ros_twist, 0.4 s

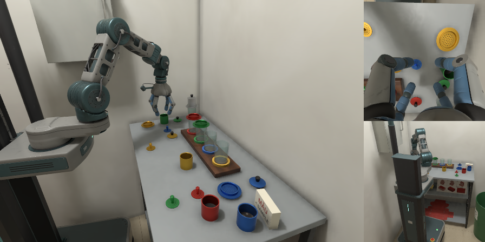R 505 292 117, -4 3 -100, 59 81 0, 70, tips 0 -45 157, 45 0 157, 0 45 157, -45 0 158. Camera 453 -749 486, 14 91 -39, 99 -17 -3

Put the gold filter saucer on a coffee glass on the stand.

twist: {linear: {x: -0.164, y: 0.135, z: -0.093}, angular: {x: 0.04, y: 0.05, z: -0.01}}
gripper: {position: 0.071}
thumb: {thumb_x: 0.000, thumb_y: 0.000, thumb_z: 0.000}
index: {index_x: 0.000, index_y: 0.000, index_z: 0.000}
middle: {middle_x: 0.000, middle_y: 0.000, middle_z: 0.000}
ring: {ring_x: 0.000, ring_y: 0.000, ring_z: 0.000}
